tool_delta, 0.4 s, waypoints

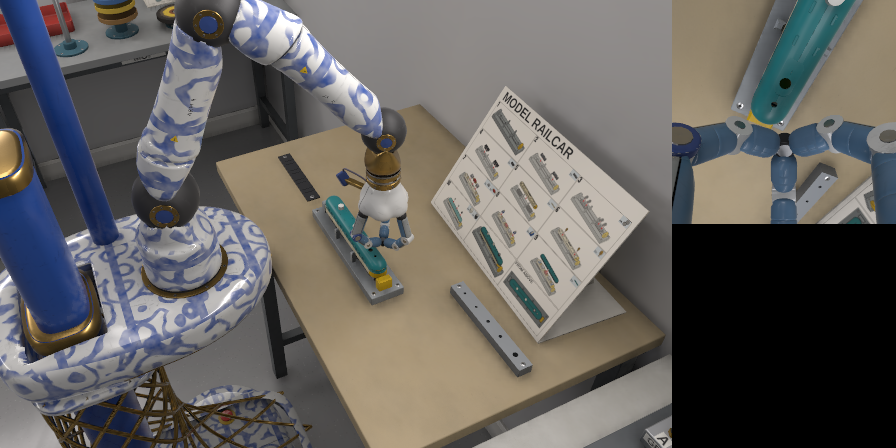R 60 843 874, 1 100 0, 93 -1 37, 8, tips 0 -12 131, 11 6 132, -10 6 132. Base. Camera 950, -2 67 74, 100 3 0

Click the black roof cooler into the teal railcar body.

R527486520501501494492t500507496i490495493m510494492 B500500500
